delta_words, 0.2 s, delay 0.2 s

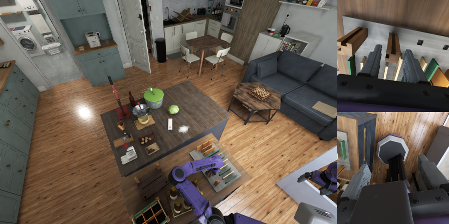R 783 903 238, 0 100 0, 77 0 -64, 94. L 314 1195 428, 0 100 0, -48 0 88, 42. Base. Camera 1315, -3 73 68, 100 3 0

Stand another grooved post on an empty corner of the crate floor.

R right 0 L down 12 tipaway 0 close 34 B500500500
